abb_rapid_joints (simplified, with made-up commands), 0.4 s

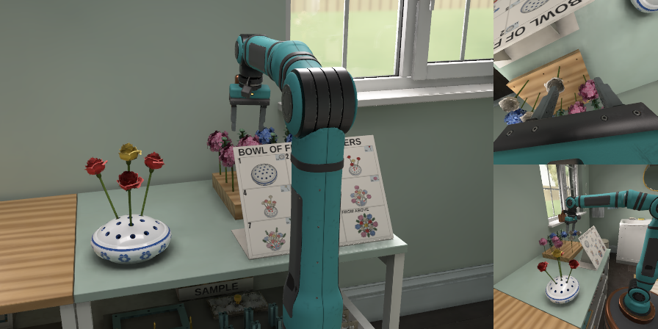R joints -12 -7 97 2 80 5, 623 122 1055, 15 7 -99, -11 99 6, 68. Base. Camera -901 122 1423, 95 0 -30, 0 -100 -1
MoveAbsJ [-11.7,-7.3,97.0,2.3,79.9,5.4], v10, fine, tool0;
g_MoveTo 68.3;
Set_base [0.0,0.0,0.0];

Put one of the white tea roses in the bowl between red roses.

MoveAbsJ [-6.2,-5.7,98.5,0.0,74.7,-0.1], v200, fine, tool0;
Set_base [0.1,-0.2,0.0];
